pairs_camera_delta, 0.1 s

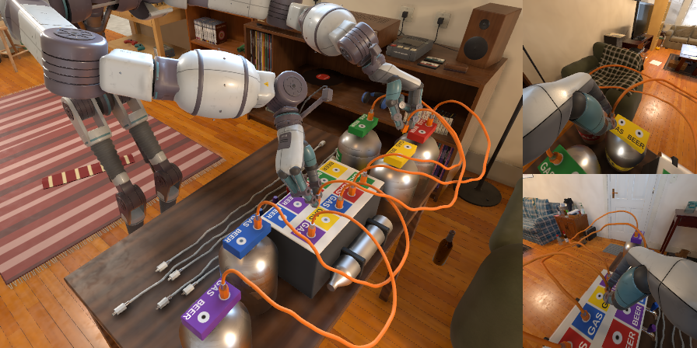R 122 51 811, 48 81 33, -48 56 -67, 1, tips 21 44 153, 25 74 156, 9 56 78. L 396 -144 972, 9 99 13, -99 11 -12, 1, tips 21 -44 153, 24 -74 156, 9 -56 78. Base. Camera 781, -1 -78 -63

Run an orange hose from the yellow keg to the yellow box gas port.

R: position x=+0 y=+0 z=+0 grip=-1 thumb thumb_x=+4 thumb_y=+16 thumb_z=-5 index index_x=+2 index_y=-16 index_z=-5 middle middle_x=+0 middle_y=+0 middle_z=+0 | L: position x=+0 y=+0 z=+0 grip=-1 thumb thumb_x=+2 thumb_y=-16 thumb_z=-5 index index_x=+3 index_y=+18 index_z=-6 middle middle_x=+0 middle_y=+0 middle_z=+0 | base forward=+0 left=+0 turn_left=+0.0
